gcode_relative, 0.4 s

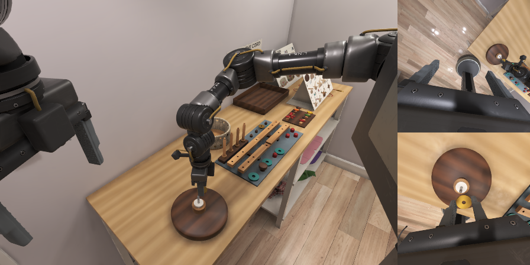R 529 -129 949, 1 0 -100, 15 -99 0, 34. L 587 236 1352, 0 0 -100, 0 -100 0, 110. Camera 367 357 1552, 25 -78 -58, -96 -28 -5

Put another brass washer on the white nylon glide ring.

T1 G91 G1 X3.7 Y2.3 Z-4.2 A0.0 B0.0 C0.0 S0.5
T2 G91 G1 X0.0 Y0.1 Z0.0
